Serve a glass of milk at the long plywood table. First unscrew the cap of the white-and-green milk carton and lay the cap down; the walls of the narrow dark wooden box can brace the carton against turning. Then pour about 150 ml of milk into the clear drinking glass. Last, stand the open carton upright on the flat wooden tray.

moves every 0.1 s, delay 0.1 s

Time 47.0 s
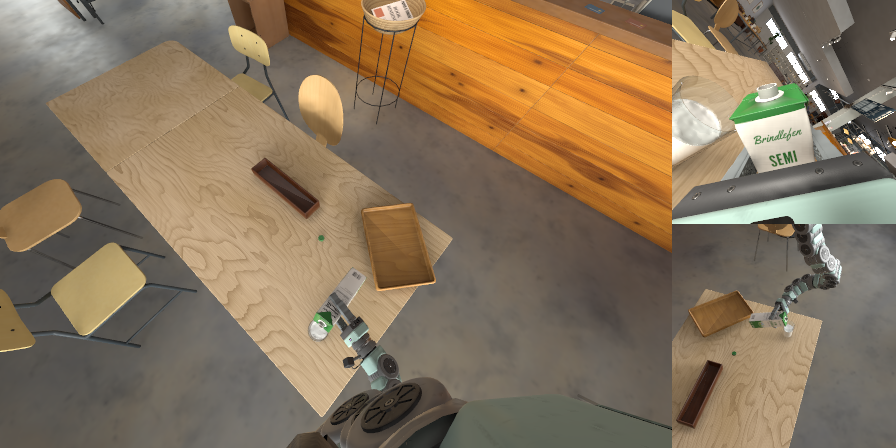C567 R491704268438511577524408532067e509665175

R500499500501500499500
hold
hold
hold
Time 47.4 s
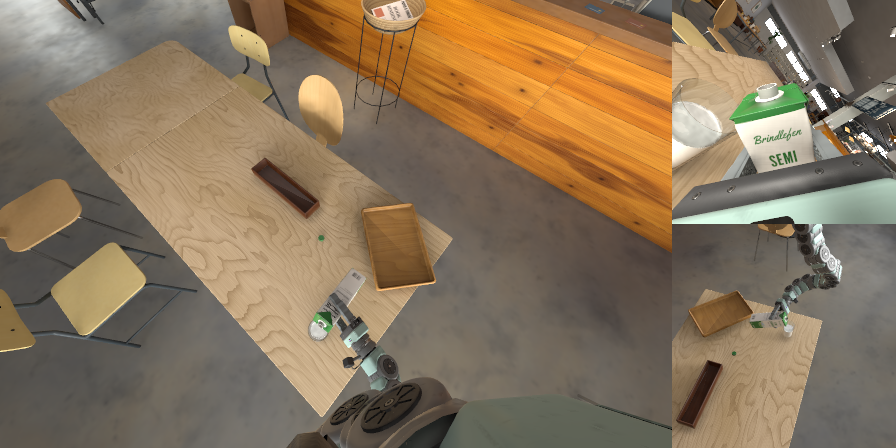C567 R491704268438511578524408532067e509664175

hold
hold
hold
hold
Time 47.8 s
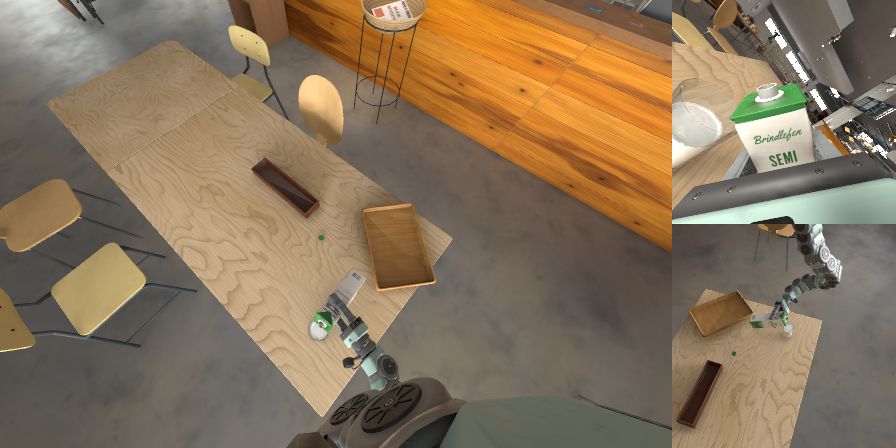C567 R491704268438511578524408532067e509664175

hold
hold
R500497500500500501500
R499496500498500502500
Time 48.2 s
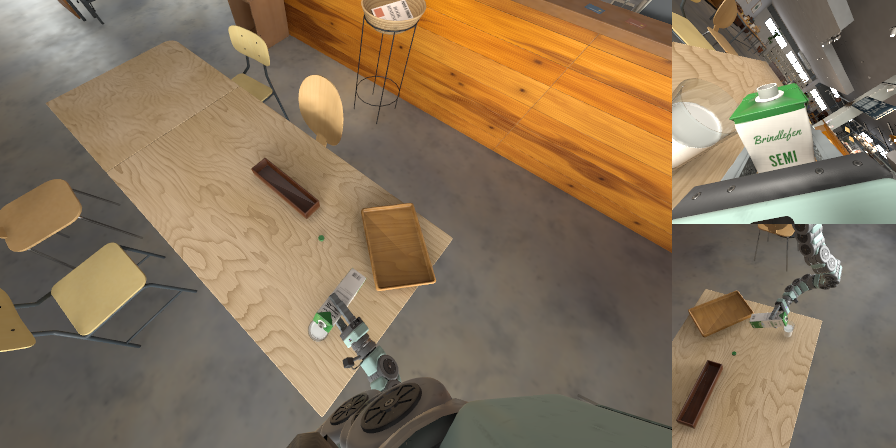C567 R491704268438511578525409532067e509664175

R499492499495500504500
R498488498492500506500
R499485499490500508500
R499482500489500510500
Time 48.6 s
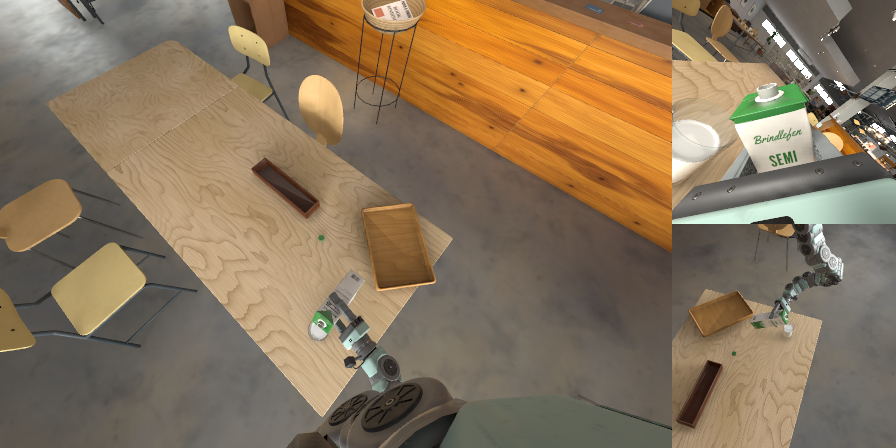C567 R490700267437515576531415543067e510661173

R500481501488500511500
R502482502488500511500
R506483507489501511500
R511486511489502510500
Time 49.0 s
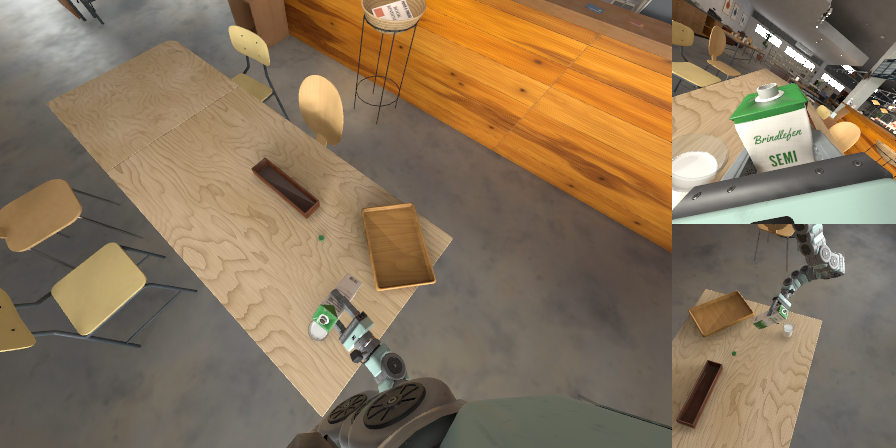C567 R491693268434519572544432558067e517653171

R518488519490503509500
R525490526491504508500
R532492532493506508500
R536494535493507507500
